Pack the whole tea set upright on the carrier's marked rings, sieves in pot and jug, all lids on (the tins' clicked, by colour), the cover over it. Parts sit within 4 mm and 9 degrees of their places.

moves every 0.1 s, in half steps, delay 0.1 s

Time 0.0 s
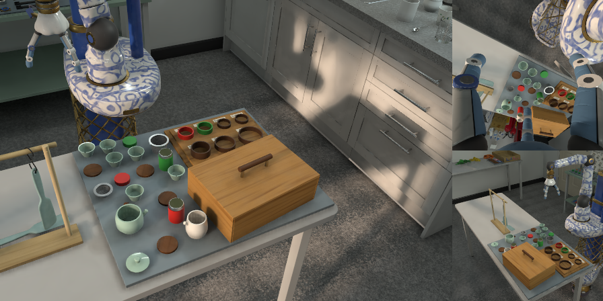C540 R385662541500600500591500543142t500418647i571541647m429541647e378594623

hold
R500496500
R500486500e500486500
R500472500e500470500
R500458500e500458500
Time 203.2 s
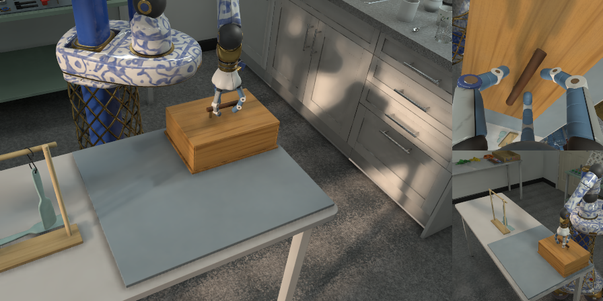C540 R510703547499600500545500411060t500456647i530518647m470518647e495577596

R500498500t500504500
R500492500t500505500
R500474500t500504500
R500452500t500503500
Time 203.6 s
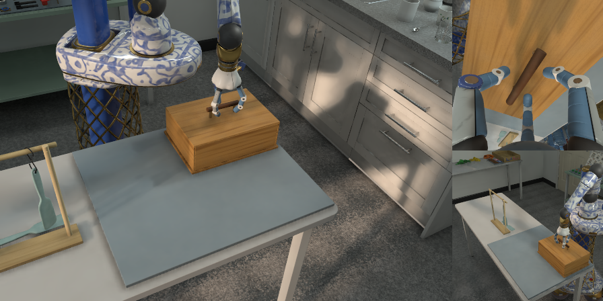C540 R510703547499600500545500411061t500459647i533519647m468519646e494576597

R497422503
R496404506e447460541
R494412506e449466536
R495430504
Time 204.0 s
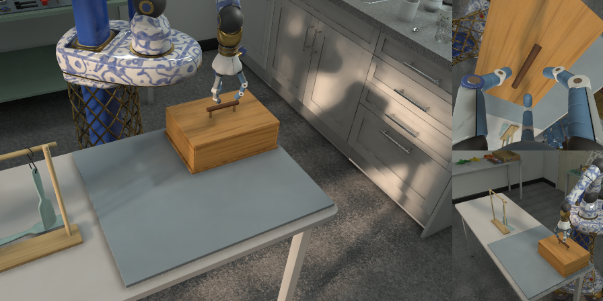C540 R509688548499600499545500411059t500462647i533519647m468519646e486569603

R496460501
R498484501
hold
hold
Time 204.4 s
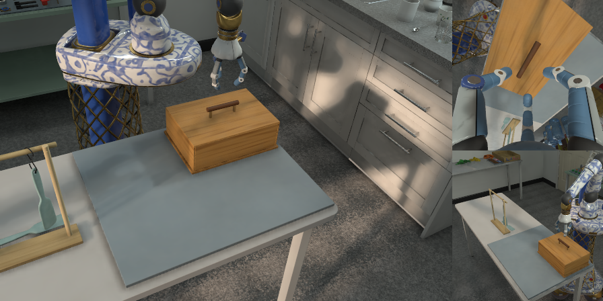C540 R509678549499600500545500411059t500462647i533519647m467519646e479565606

hold
hold
hold
hold
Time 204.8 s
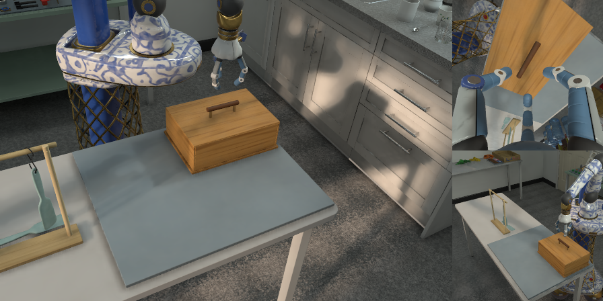C540 R509678549499600500545500411059t500462647i533519647m467519646e479566606

hold
hold
hold
hold
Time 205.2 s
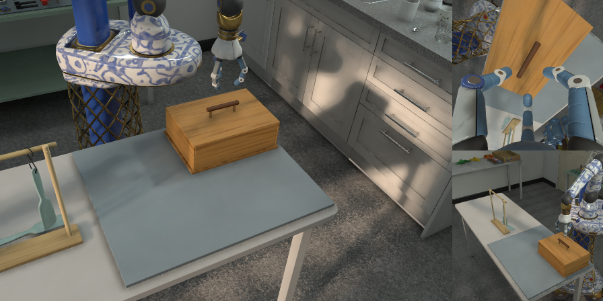C540 R509678549499600500545500411059t500462647i533519647m467519646e479566606

done
